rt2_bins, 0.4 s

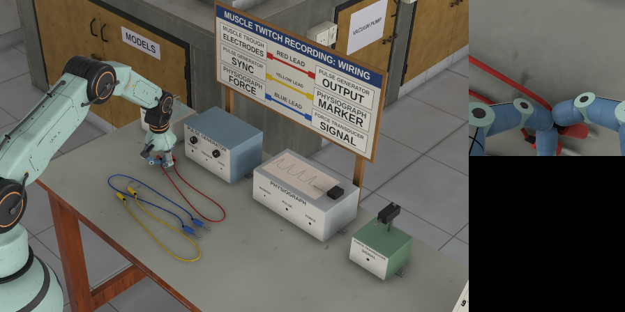R 610 199 14, 9 8 -99, 18 98 9, 2, tips 0 -2 132, 11 7 132, -10 5 130. Base. Camera -457 -1175 1308, 57 57 -59, 71 -71 1

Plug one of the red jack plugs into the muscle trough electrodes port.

0 126 129 158 128 128 128 255 128 128 129 129 129 129 127 129 130 128 128 128
